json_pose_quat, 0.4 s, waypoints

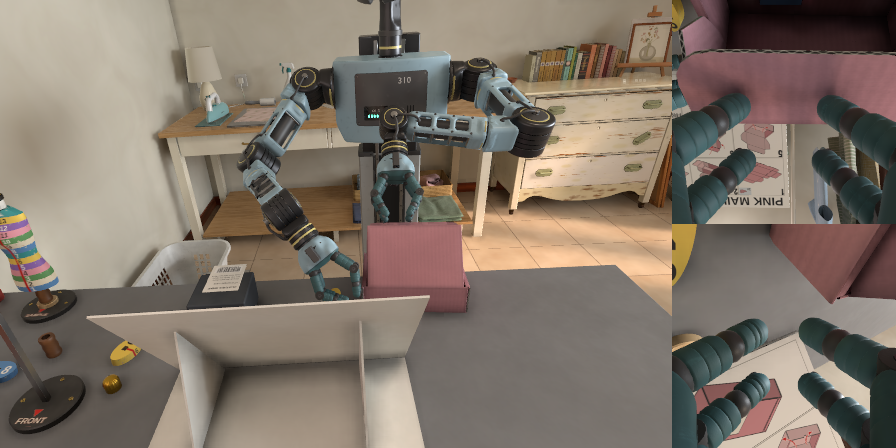R 623 -98 833, 37 62 -69, -30 79 54, 16, tips 18 -16 131, 19 16 131, -19 16 131, -19 -17 131. L 482 2 944, 72 2 -69, -2 100 0, 36, tips 18 26 131, 19 -26 132, -19 -25 131, -19 25 131. Base. Camera 1250 -34 1332, -88 -11 -47, -9 99 -6
{"right": {"position": [0.623, -0.098, 0.833], "rotation": [0.232, -0.083, 0.916, 0.316], "gripper": 0.016, "thumb": [0.018, -0.016, 0.131], "index": [0.019, 0.016, 0.131], "middle": [-0.019, 0.016, 0.131], "ring": [-0.019, -0.017, 0.131]}, "left": {"position": [0.482, 0.002, 0.944], "rotation": [0.393, -0.008, 0.920, 0.006], "gripper": 0.036, "thumb": [0.018, 0.026, 0.131], "index": [0.019, -0.026, 0.132], "middle": [-0.019, -0.025, 0.131], "ring": [-0.019, 0.025, 0.131]}, "base": [0.000, 0.000, 0.000]}

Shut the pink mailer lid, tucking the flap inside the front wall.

{"right": {"position": [0.625, -0.022, 0.815], "rotation": [0.141, -0.059, 0.928, 0.341], "gripper": 0.017, "thumb": [0.018, -0.017, 0.131], "ring": [-0.019, -0.016, 0.131]}, "left": {"position": [0.483, 0.003, 0.943], "rotation": [0.393, -0.008, 0.919, 0.006], "index": [0.019, -0.026, 0.131], "ring": [-0.019, 0.026, 0.131]}}
